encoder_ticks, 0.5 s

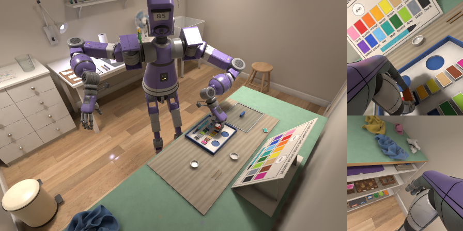R joints 85 116 -80 135 -123 52 -121, 312 -451 187, 0 0 -100, 91 -43 0, 96, tips 15 -12 123, 21 106 124, 4 106 125, -13 107 122. L joints 73 56 -83 121 26 -88 100, 442 224 48, 0 0 -100, -87 -50 0, 15, tips 15 -26 125, 15 -66 126, 7 -44 64, -10 -42 58. Torso joints 494. Base. Camera 1157 -237 854, -73 19 -65, 28 96 -3
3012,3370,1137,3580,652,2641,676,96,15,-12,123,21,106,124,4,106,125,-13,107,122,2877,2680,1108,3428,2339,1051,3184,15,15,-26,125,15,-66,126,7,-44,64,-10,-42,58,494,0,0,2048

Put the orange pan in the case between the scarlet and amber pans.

3012,3370,1137,3580,652,2641,676,96,15,-12,123,21,106,124,4,106,125,-13,107,122,2869,2678,1100,3418,2326,1066,3192,0,15,-34,123,16,-59,124,7,-44,64,-10,-42,57,494,0,0,2048
